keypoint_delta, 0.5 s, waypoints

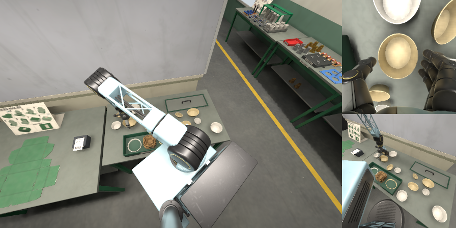R -432 1121 627, 0 100 1, -20 -1 98, 121, tips 0 -73 176, 30 70 178, 0 71 178, -30 70 178. Base. Camera 1186, 0 85 53, 100 0 0

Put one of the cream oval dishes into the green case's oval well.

R501512499493502514503499489t500506499i500489500m500491500r500489500
